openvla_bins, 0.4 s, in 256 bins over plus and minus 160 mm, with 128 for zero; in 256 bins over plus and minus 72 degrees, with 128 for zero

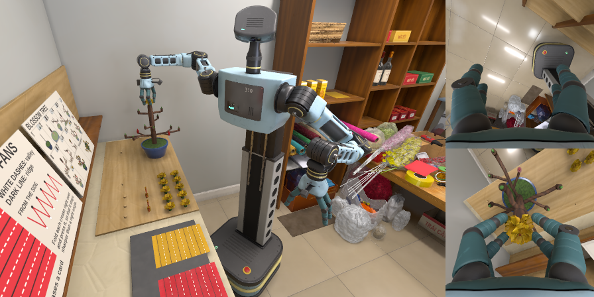R -427 -272 1333, -2 89 46, -10 46 -88, 36, tips 18 -26 131, 19 26 131, -19 27 131, -19 -27 131. L 285 203 772, -2 88 47, -76 -32 57, 112, tips 19 66 131, 19 -66 131, -19 -66 131, -19 66 131. Base. Camera 751, 2 -88 -47

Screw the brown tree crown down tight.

128 127 128 130 59 91 83 128 128 128 128 128 128 128 128 128 128 128 128 128 128 128 128 128 128 255 128 128 128 128 128 128 128 128 128 128 128 128 128 128 128
